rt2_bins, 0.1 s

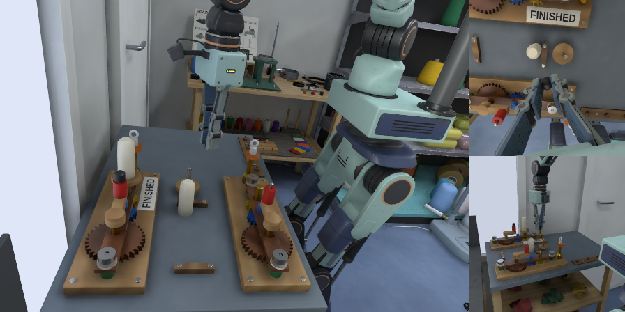R 498 222 171, 1 0 -100, 34 -94 1, 17. Base. Camera 572 824 447, -19 -87 -46, -98 14 15

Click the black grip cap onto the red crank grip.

0 115 140 128 128 128 128 240 128 128 128
